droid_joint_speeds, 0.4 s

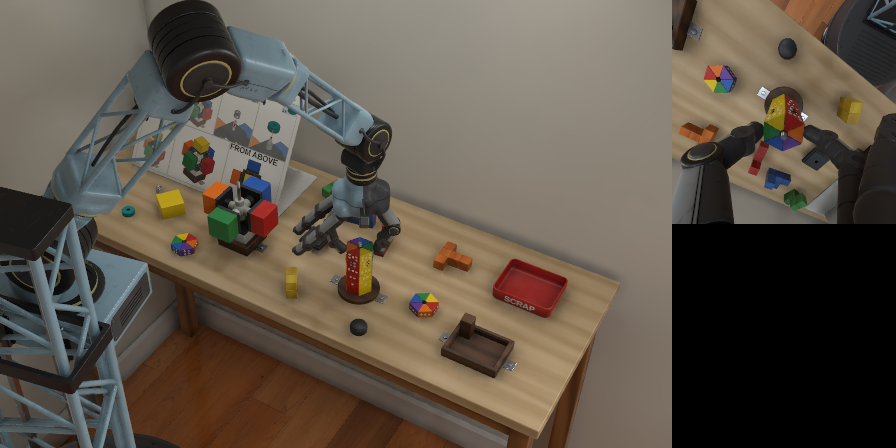R joints 80 32 37 114 -28 43 -135, 434 -454 130, 0 0 -100, -32 95 0, 51, tips 0 -39 176, 30 124 158, 0 36 178, -30 125 157. Torso joints 472. Camera -988 -895 1475, 71 25 -66, 33 -94 0

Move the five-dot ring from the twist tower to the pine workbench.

[0.01, -0.02, 0.01, 0.00, 0.02, 0.02, -0.01, 0.78, 0.000, 0.031, -0.008, 0.000, -0.031, 0.027, 0.000, -0.040, -0.013, 0.000, -0.027, 0.021, 0.000]
